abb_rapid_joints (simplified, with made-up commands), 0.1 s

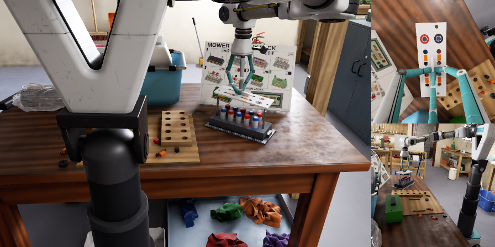R joints 74 48 -89 87 79 -80 -78, 620 -330 164, -1 -2 -100, -47 88 -1, 0, tips 0 -8 198, 6 3 199, -3 2 198. Torso joints 479. Base. Camera -447 -154 596, 88 2 -47, 3 -100 0
MoveAbsJ [74.0,48.3,-88.6,87.3,78.9,-80.0,-77.9], v10, fine, tool0;
g_MoveTo 0.0;
Set_thumb [0.0,-8.3,198.3];
Set_index [6.3,2.9,198.7];
Set_middle [-3.0,1.7,197.8];
Set_torso [478.6];
Set_base [0.0,0.0,0.0];

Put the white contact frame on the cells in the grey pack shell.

MoveAbsJ [73.6,48.2,-88.7,87.1,78.4,-79.6,-78.2], v50, fine, tool0;
g_MoveTo 16.2;
Set_thumb [0.5,9.4,191.2];
Set_index [-13.1,-17.5,186.6];
Set_middle [11.1,-5.4,191.7];
